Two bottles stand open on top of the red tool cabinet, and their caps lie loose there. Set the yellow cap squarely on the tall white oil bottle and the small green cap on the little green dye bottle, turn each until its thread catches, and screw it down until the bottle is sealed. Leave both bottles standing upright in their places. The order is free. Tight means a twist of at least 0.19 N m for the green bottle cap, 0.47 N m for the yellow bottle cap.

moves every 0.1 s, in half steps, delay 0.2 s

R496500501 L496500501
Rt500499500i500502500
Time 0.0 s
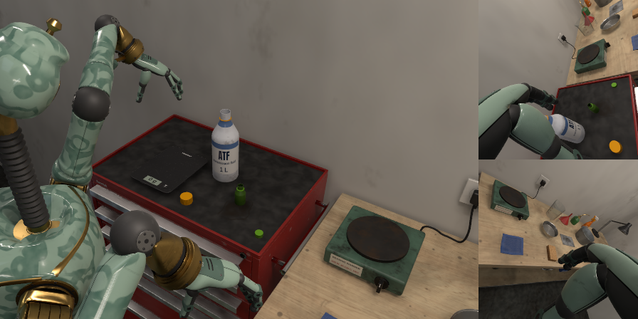C535 R494630346500600500598500522081t513490603i518589604m503590605e449623306 L450621490500600500402500478081t513510603i518411604m503411605e425600439

Rt500493497i500508496m500505498
Rt499487493i500515491m500512493
Rt500483489i500518488m500516490
Rt499486489i500515489m500515489
Ri500511491m500510492
Rt499496496i500508492
Rt501498498i500506494m500502498
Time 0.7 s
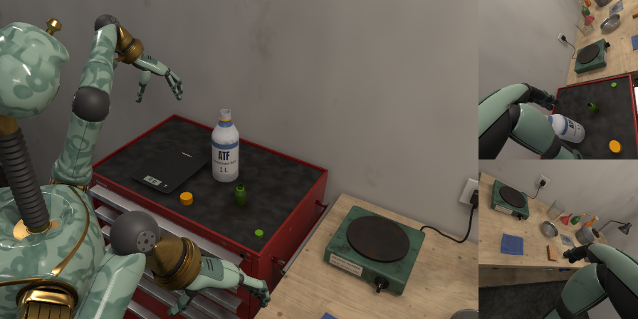C535 R494630346500600500598500522081t512473593i518604596m503605596e449623306 L450621489500600500402500478081t513510603i518411604m503411605e425600439

Ri500504495
Ri500503496
Ri501503496
Ri501503496
R498490502i501502496e502490502 L498492500e502492502
R496472503e502472502 L498474500e502474502
R496458501e502460502 L496460503e503462504
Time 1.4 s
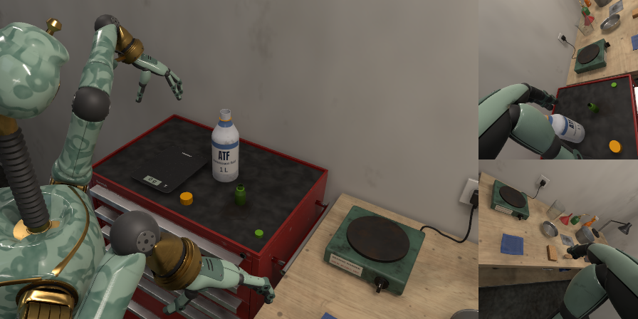C535 R494630346500600500598500522081t512469589i518610592m503610591e449623306 L450621489500600500402500478081t513510603i518411604m503411605e425600439

R496452501i500499500e503454504 L494452503e501458504
R496450501e503452506 L496450501e499458504
R496456501e503456504 L496456501e502460502
R496468503e502464498 L496470501e508462499
R498486502e501480496 L498488500e508476497
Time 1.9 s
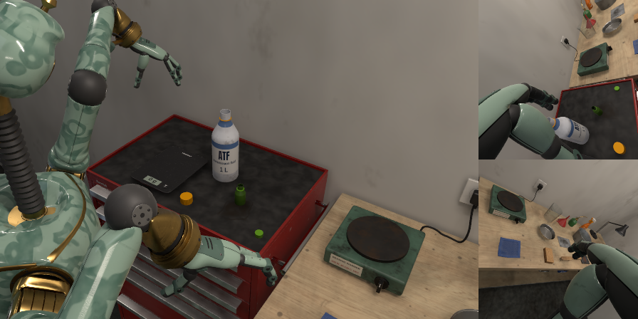C535 R494619346500600500598500522081t512469589i518611589m503610591e449613307 L450610489500600500402500478081t513510603i518411604m503411605e425590440

R498498500
L498500500
hold
hold
L497526505t500497501i500503501m500503500
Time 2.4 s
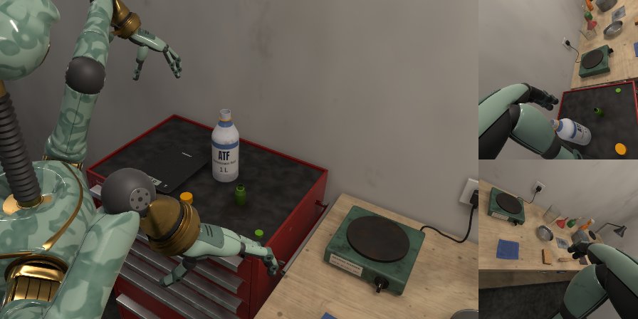C535 R494615346500600500598500522081t512469589i518610590m503610591e449608306 L450606489500600500402500478081t513510603i518411604m503411605e426584439

L500554510500496498500t500489501i500511501m500512500
L504580513496486499500t500491503i500506502m500503501
L507598515494476499500t500497500i500502500m500502500e542522486
L507606515493470497500t500498499i500502499m500504499e547528490
L507608515493466497500i500501499m500503499e544528494
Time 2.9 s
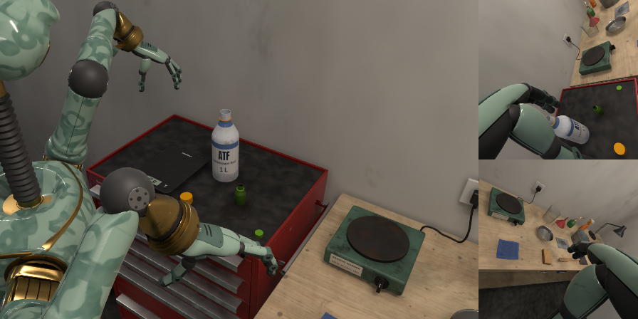C535 R494615346500600500598500522081t512469589i518610590m503610591e449608306 L451617491501600499404500473071t513502605i518419606m503418606e428586437

L505608515491460495500t500497500m500504500e542530499
L503606516491458495500i500502499e541534505
L503606516493458493500t500486500i500508501m500505500e543538511
L505608515493458493500t500499500i500503500m500501500e544542517
L505608515493458493500t500503500e545546523
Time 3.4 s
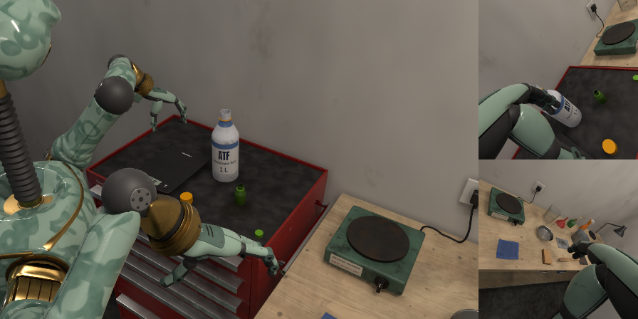C535 R494615346500600500598500522081t512469589i518610590m503610591e449608306 L454646495505600492418500443066t513499605i518420605m503421605e440594436

L505606515495460493500e543554525
L505606515497464492500e542564529
L505606515497470492500e540572529
L502598514497480494500
L502586510499488496500
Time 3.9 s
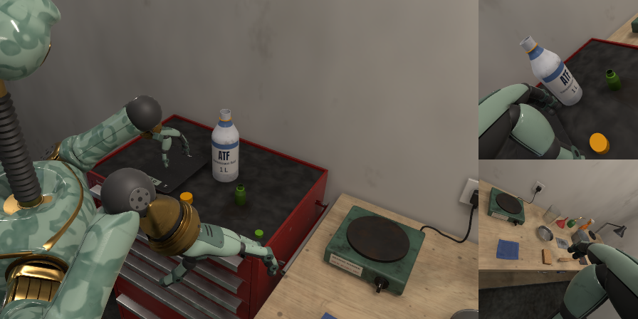C535 R494615346500600500598500522081t512469589i518610590m503610591e449608306 L456673498514598490443500418063t513498605i518423605m504423605e452607442

L501564506
L498542502
L498520500
L498506500
hold
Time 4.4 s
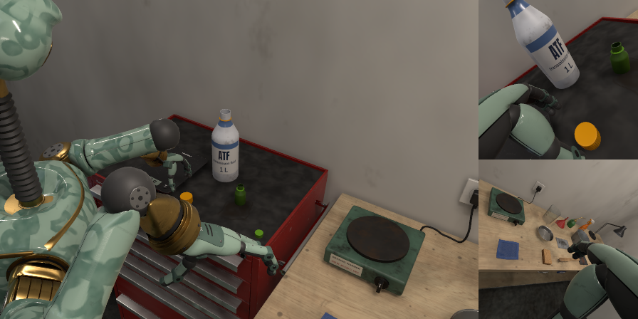C535 R494615346500600500598500522081t512469589i518610590m503610591e449608306 L457696501519598490455500411064t513499605i518423605m504422605e458623449

hold
hold
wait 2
L496500503
hold
L496500501
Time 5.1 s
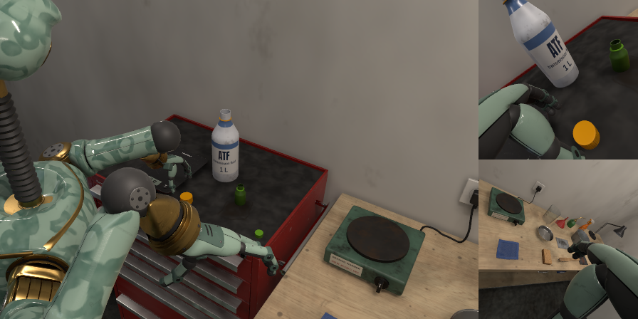C535 R494615346500600500598500522081t512469589i518610590m503610591e449608306 L457698501519598491454500411064t513499605i518423605m504422605e458624449

hold
hold
L500510498t500497500i500505500m500505500
L504522497
L508532499
L510540498t500497500m500502500
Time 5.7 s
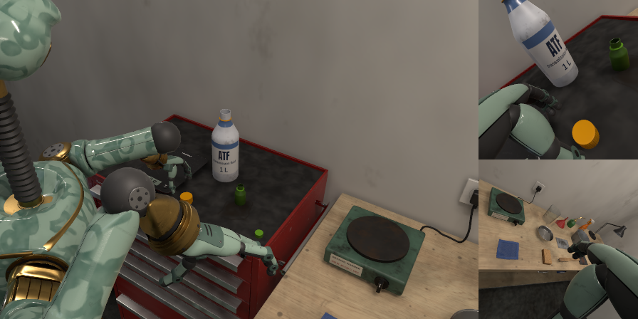C535 R494615346500600500598500522081t512469589i518610590m503610591e449608306 L457699500519598491454500411060t513498605i518425605m504425605e458625449

L509540496
L506536497500500500500i500503500m500501500
L502526498t500490500i500508500m500504500
L500518498t500499500i500501500m500501500
Li500497500m500499500
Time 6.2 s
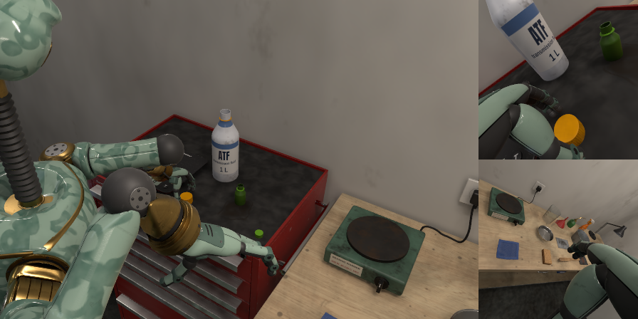C535 R494615346500600500598500522081t512469589i518610590m503610591e449608306 L460708500519598491454500411054t513495605i518428605m504428605e459633448

L498502500
hold
hold
R499510518 L498500502t500497500i500504500m500504500
R503522538504500499500 Li500505500m500505500
R506532554512502500500 Li500505500m500505500
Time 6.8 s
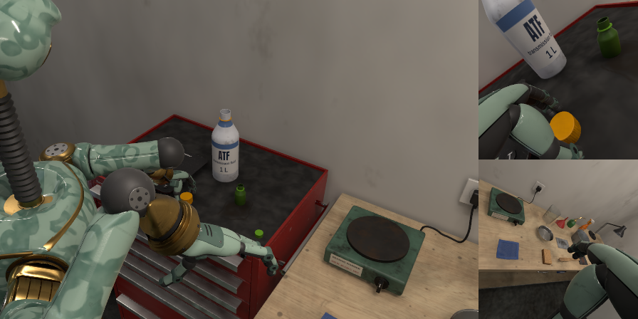C535 R494615346500600500598500522081t512469589i518610590m503610591e449608306 L461711499519598491455500411053t513493605i518428605m504428605e459635448

R505538564521504502500 Lt500497500i500505500m500505500
R506542570529504503500 Lt500497500i500505500m500505500
R507544572535504502500 Lt500497500i500505500m500505500
R508546570541506503500 Lt500496500i500505500m500505500
R508546570545508504500 L496496501t500495500i500505500m500505500
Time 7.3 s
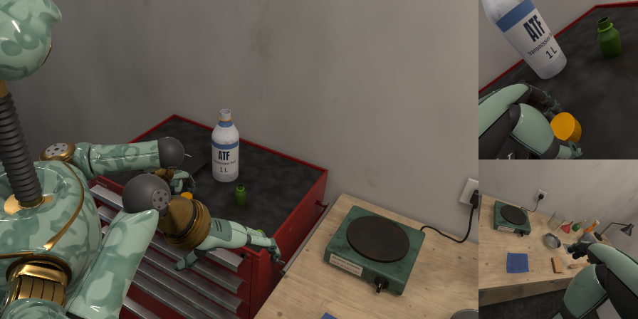C535 R496623359499599511598499520081t512469589i518610590m503610591e452610307 L461711500519598491455500411043t513490605i518435605m504435605e459635448

R506546570547508504500 L498476502t500495500i500505500m500505500
R506548570549508503500 L501450508500498500500t500499500i500501500m500501500
R504548568551508503500 L506424521500492500500t500493499i500504499m500501499
R498548567553508503500 L513408536498486500500t501486497i500508498m500503498
R492548568553508503500 L516404546498480500500t501482496i500511497m500505498
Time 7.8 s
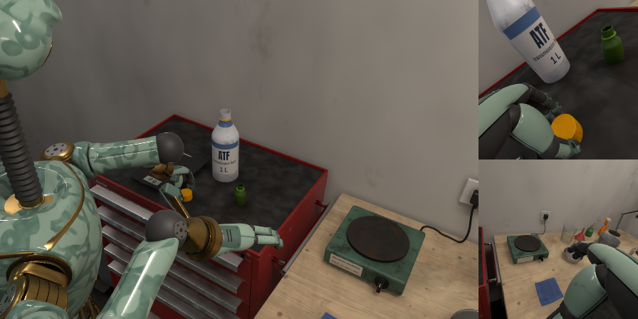C535 R500637382499585553599495511081t512469589i518610590m503610591e456616306 L461705500519598491455500411034t513487605i518440606m504441606e459630448

R488550569551508503500e540546519 L517406550500478500500
R482552572549506503500e550564532 L517406552500476500500t501483496i499512497m500507498
R478550573551506503500e552582543 L517406552500474500500e463444507
R476550573549508503500e549598556 L520404553502474500500e486478499
R472550572547508504500 L519406551502474500500e509508496
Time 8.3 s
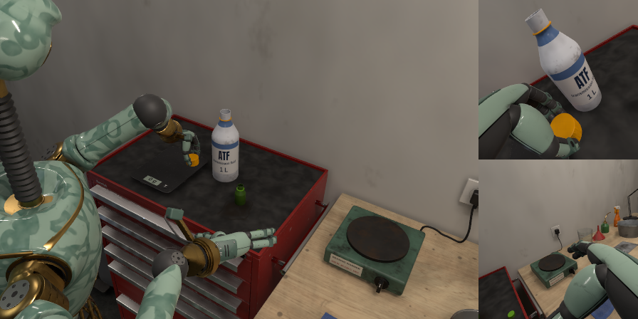C535 R499649402502551586600494501081t512469589i518610590m503610591e465628310 L466679512520598493472499404031t513484605i518441605m503441605e450606449

R472550570543506504500 L519408549500474500500e517526505
R472548570539506503500 L521408547500474500500
R473546568529504501500 L528410546500478500500
R472542562520502500500 L540420540500482500500
R475536551512502500500 L551450523500486500500
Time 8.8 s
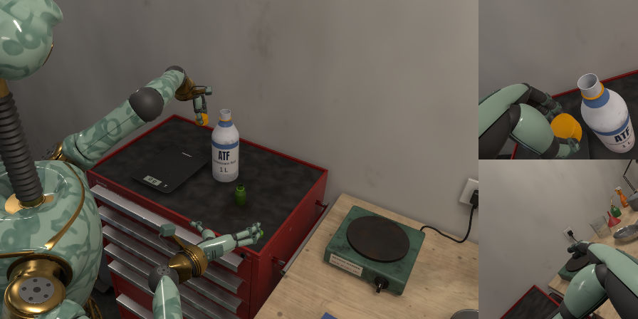C535 R493662423507511599600499493081t512469589i518610590m503610591e473656328 L473653527521598499496500400031t513484604i518441605m503441605e449606451

R481528542506502501500 L562480507500492498500
R488522533 L554502496
R490518524 L533518492502500500500
R492512514 L513518492
R494504503 L500508490
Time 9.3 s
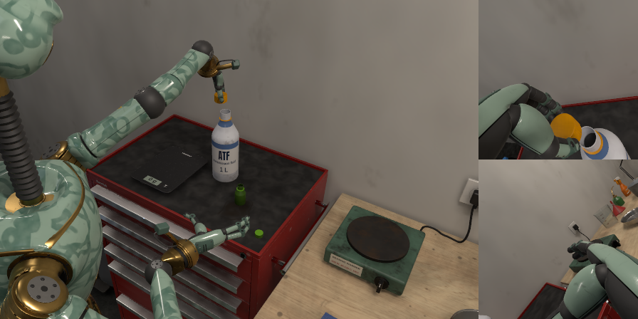C535 R488670437509500600600500491081t512469589i518610590m503610591e471669344 L486641534520598500507499400031t513484604i518441605m503441605e447613466

R495500497 L494500491500500498500
hold
hold
hold
hold
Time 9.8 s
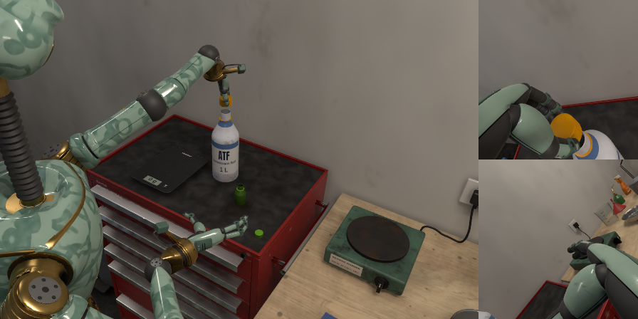C535 R487672440509500600600500491081t512469589i518610590m503610591e470670346 L490644534520598501507500400031t513484604i518441605m503441605e448615467

hold
hold
R497498494
hold
hold
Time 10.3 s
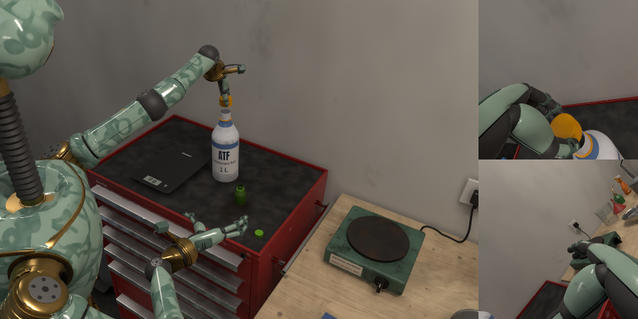C535 R487672440509501600600500491081t512469589i518610590m503610591e471670346 L490644534520598501507499400031t513484604i518441605m503441605e448615467

R497500496
hold
L493502493
L493508493498500502500
L493514493497500505500
L493520493
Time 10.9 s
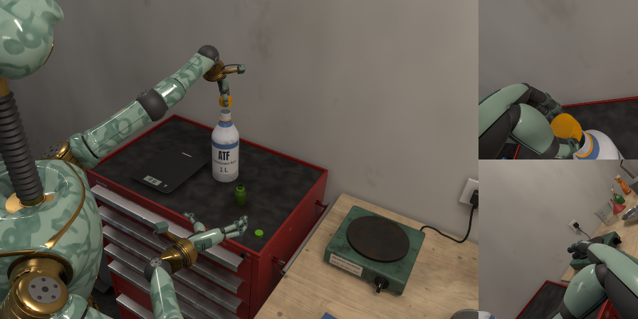C535 R487672440509500600600500491081t512469589i518610590m503610591e471670346 L490644534520598501507499400031t513484604i518441605m503441605e448615467

L493522493
L494518491
L494512491
L493506493
hold
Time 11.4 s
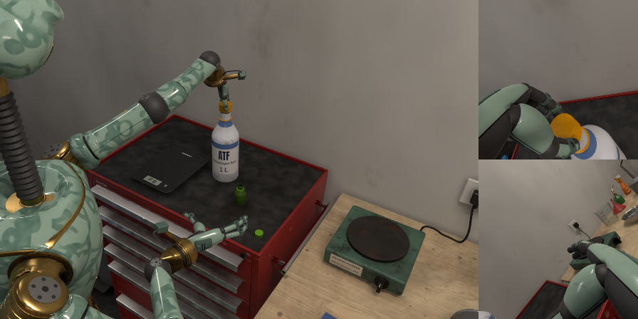C535 R487672440509501600600500491081t512469589i518610590m503610591e471670346 L490649534518598499507498400031t513484604i518441605m503441605e449617466

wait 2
L495500493
hold
L495502493
L495506493
L495510493
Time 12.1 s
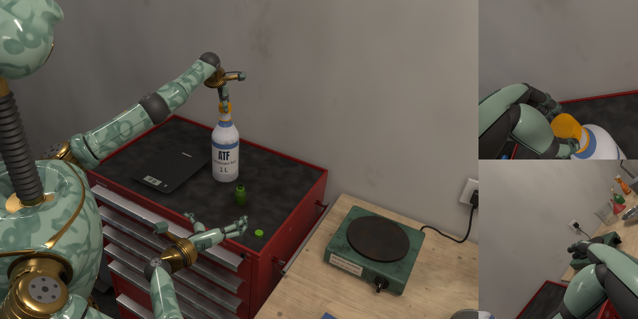C535 R487672440509501600600500491081t512469589i518610590m503610591e471670346 L490649534518598499507498400031t513484604i518441605m503441605e449617466

L495512493
L495512493
L495510493
L495510493
L495510495
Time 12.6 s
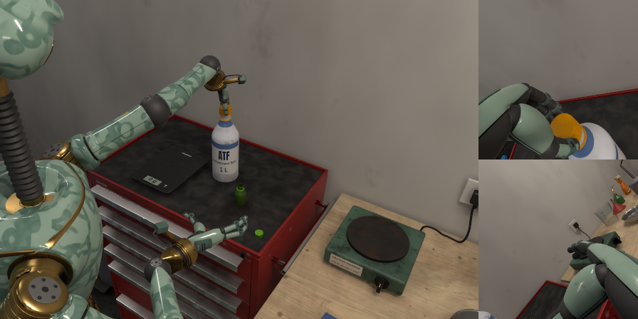C535 R487672440509501600600500491081t512469589i518610590m503610591e471670346 L490652534518598499507498400031t513484604i518441605m503441605e450618465

L495510495
L495510493
L495510493
L495500495
hold
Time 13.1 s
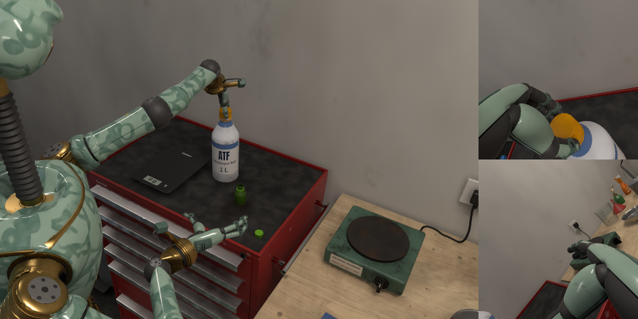C535 R487672440509500600600500491081t512469589i518610590m503610591e471670346 L490654534518598500507499400031t513485604i518442605m503441605e451618464

hold
Lt500482496i499512497m501506499
hold
hold
Lt501477495i499515496m501507498
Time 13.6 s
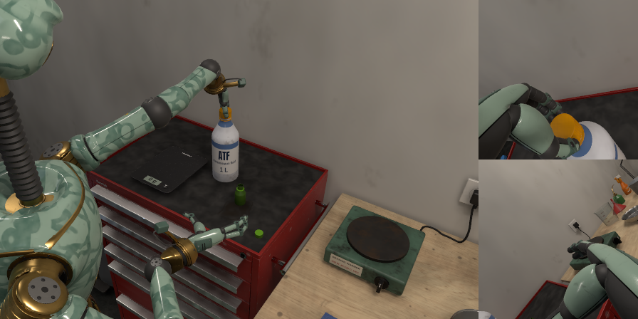C535 R487672440509501600600500491081t512469589i518610590m503610591e471670346 L490654534518598500507498400031t513485604i518442605m503441605e451618465

Lt502466488i499522492m501511496e494496509
Lt503463486i499524491m500513496e488486510
Li498524490e486486513
Le484488515
Lt504463485m501513495e485490517
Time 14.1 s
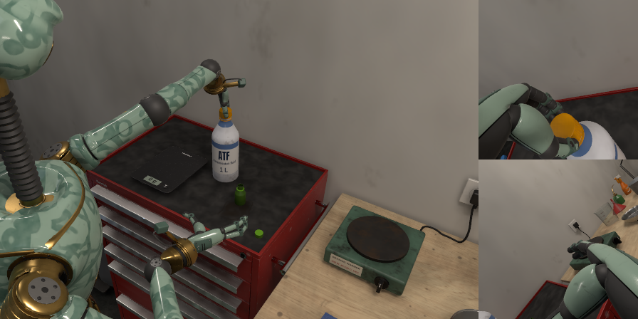C535 R487672440509500600600500491081t512469589i518610590m503610591e471670346 L490654534518598500507498400030t512484604i519442605m504441605e449616465

Le485494517
Le485496519
Le485498519
Le485500519
Le485504521
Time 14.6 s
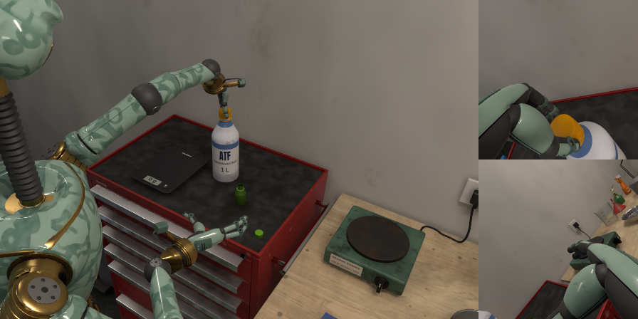C535 R487672440509501600600500491081t512469589i518610590m503610591e471670346 L490654534518598500507498400030t513485605i512442605m503443605e445611468

Rt500501500i500498501m500499501 Lt501462485m501511496e485506521
Rt500505504i500494505m500495504 L493506495
L493512495
Ri500495504m500495504 L495516495500508500500t500462485m502511496
Rt500502502 L495516495498520500500
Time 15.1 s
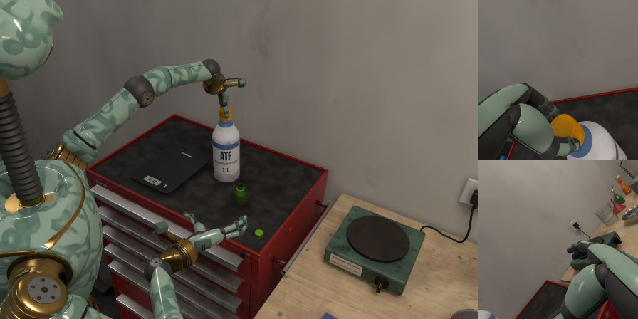C535 R487672440509500600600500491081t512470590i518608591m503609593e471670346 L490654534518598500507498400030t514485605i512442605m502443605e441609472

L496516499498534502500
Rt500501501 L496518503498546502500t499462485i504524491
Rt500502501i500496502m500498501 L496516503498552500500
Rt500501500i499500500m500499500 L496516503498556500500
Rt500502501i500498501m500499500 L496516501498556502500
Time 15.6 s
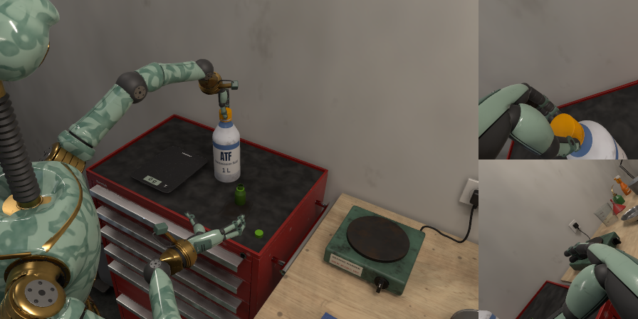C535 R487672439509500600600500491081t513474594i518603595m503604596e471669346 L490654533518598496483499401030t514485605i514442605m503443604e436607475

Rt500500501i500502499m500501499 L496516501498556502500
Rm500501500 L496516499498554502500
R500500500 L494516501498548502500
Rt500499499 L494496499500534502500
L491464495
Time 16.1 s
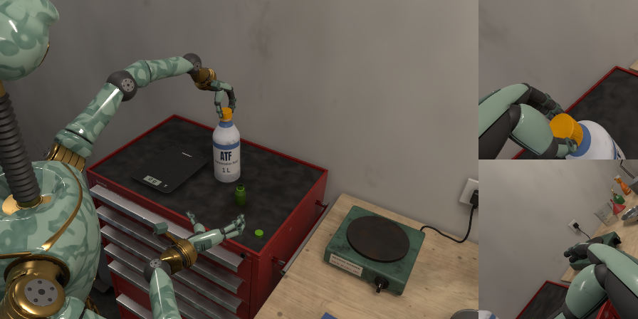C535 R487672439509500600600500491081t513476596i518603596m503603596e471669346 L490654533514598487437499423030t510484604i517442605m504441605e429612484

L491450485500500500500
L485456464500490498500t507464486m500515495
L480466447500486498500e459444487
L476472443500486500500t510464486i499523491
R495498493 L479474449500486500500
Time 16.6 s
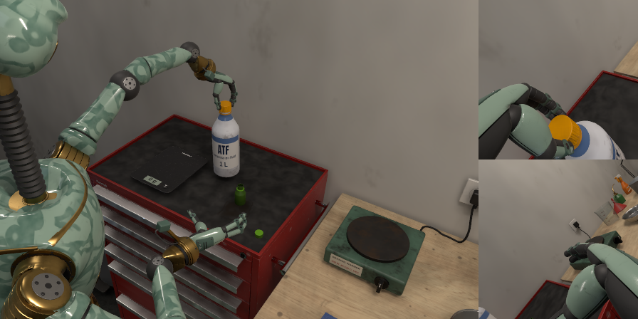C535 R488672441509501600600500491081t513475595i518603595m503604597e471669346 L490648532511598485428498430029t505483604i517443605m503440606e426609483

R498500498 L483478448500478500500
L482480432500458502500t509463486
L475480419498440500500
L473480415500432500500
L477482417500430500500
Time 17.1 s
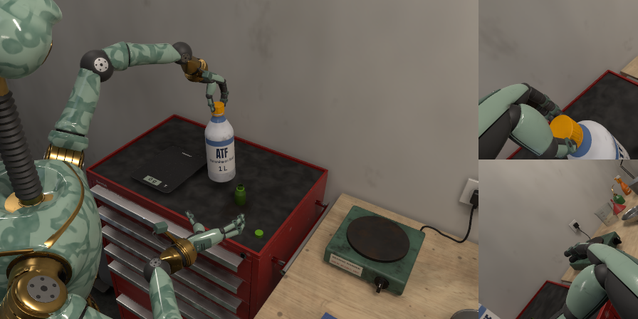C535 R487672440509500600600500491081t513475595i518603595m503604597e471669345 L485642518514598489446498416030t510484604i515442605m502441605e418593472

L484488420500430500500t502462485m502512495
R497500496 L490494423498432500500
L499500425496432501500e552520438
L505504426498432500500e553530454
L509508423498434500500e555536466
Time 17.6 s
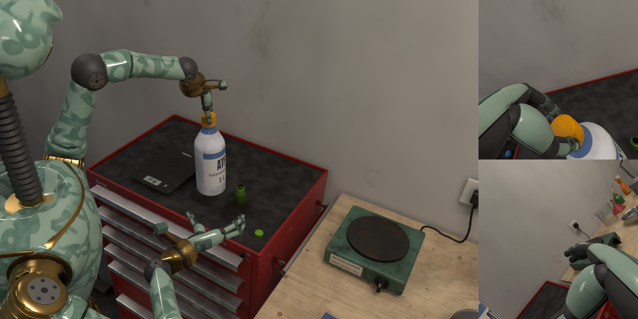C535 R487672439509500600600500491081t513475595i518603595m503604597e471669346 L480638497518598501508499400030t513484605i515442605m502442605e427585441

L514512418498434500500e554540486
L519514413498432498500e558544506
L520516409498434498500e560550518
L520518409496444501500t501463485e558556520
L518518420496458501500e553556511
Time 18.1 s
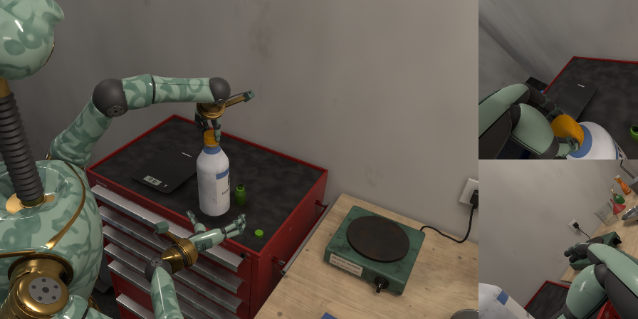C535 R488672440509501600600500491081t513475595i518603595m503604597e471670346 L483641477515598512567499425030t513484605i515442605m503442605e439593432

L512514441496478501500e537546502
L503508461e522530498
L496502480e513518504
Le510514508
hold
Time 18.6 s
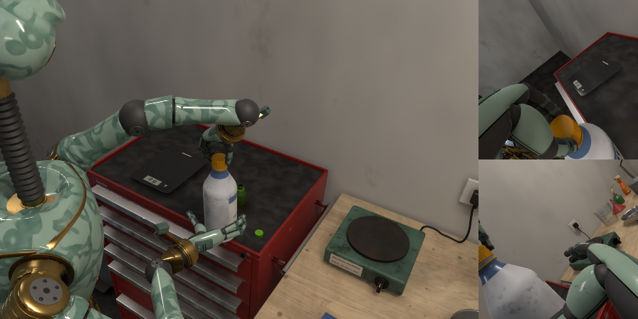C535 R488672439509500600600500491081t513475595i518603595m503604597e471669346 L489646460510598515586499450030t510484604i515442605m503442605e448603432

hold
R500500498502500500500 L494500499
R498500498t500502502i500497502m500497502
R497500509t500505504i500495504m500495504
R498498525t500505503i500495504m500495504 Lt506463486
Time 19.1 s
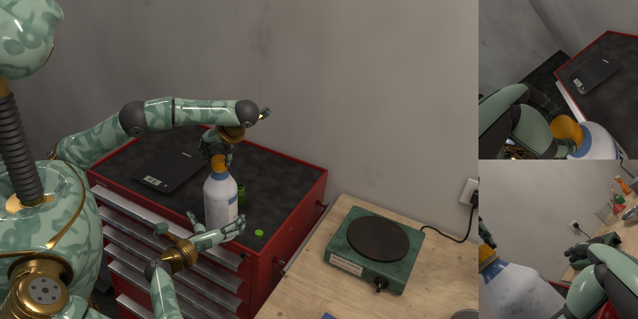C535 R488672439509500600600500491081t513475595i518603595m503604597e470670346 L489646459510598515586498450030t509484604i514442605m503441605e449603432

R499498541i500494504m500495504
R500500555i500492504m500494503
R500500557t500501501i500492504m500493503
R499500551t500502501i500494503m500494503
R498500537t500503501i500496502m500495502
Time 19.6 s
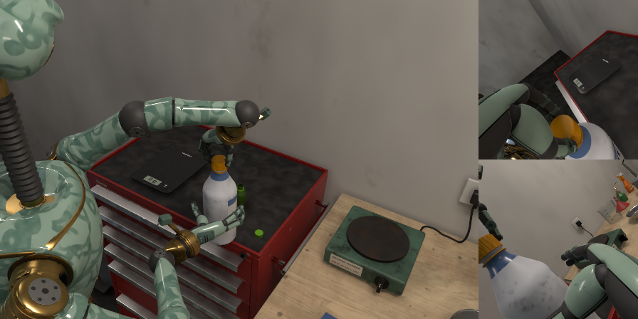C535 R488672446509499600600500491081t513480598i518597600m503597602e470670355 L489646459510598515586498450030t510484604i514442605m503442605e448603432

R498498525t500504502i500496502m500495502
R498498511t500504502m500495500
Rt500504502i500501499m500495500
Rt500505502m500495500
R497498496t500504502m500494500
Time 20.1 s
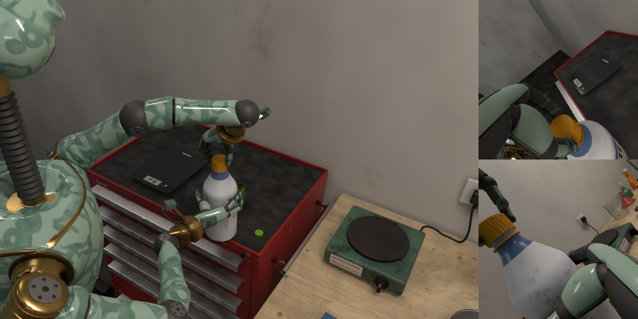C535 R489672458509500600600500491081t513485601i518589604m503588605e469669364 L489646459510598514586498450030t510484605i514442605m503442605e448603432

Rt500503502m500495500 Lt506463485i502525490m500513495
Rt500501501i501500500m500499500
Rt501511502i500491502m500496500
Rt501528504i500482504m500491501
Rt502541501i499473504m500485500
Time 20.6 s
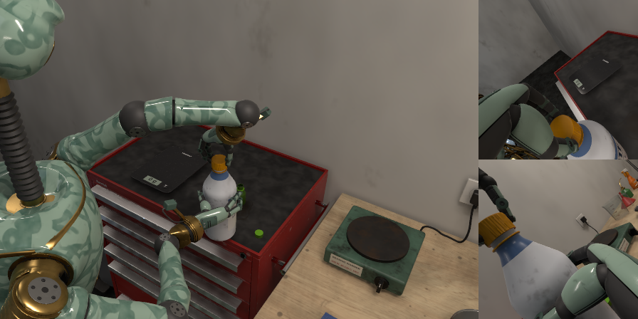C535 R489672458509500600600500491081t512487602i518588604m503583605e469669364 L489646459510598515586499450030t512485605i512442605m502442605e449603432

Rm500486499 Lt503462485m502511496
Rm500486499
hold
L493498495500502498500
L493498497500516498500t502462485e494494503
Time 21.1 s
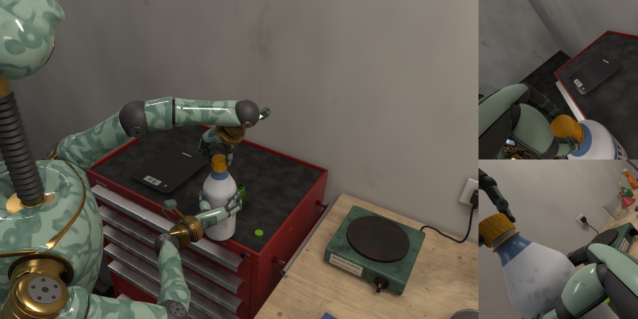C535 R489672458509500600600500491077t512493604i517584606m503581605e469669364 L489646459510598515586499450030t513484605i513442605m502442605e449603432

L495498497500536498500e480476504
L495498497500558498500e465458510
L495496495500576498500e452450515
L497496494500584498500
L497498494500586498500t501463485i504526490
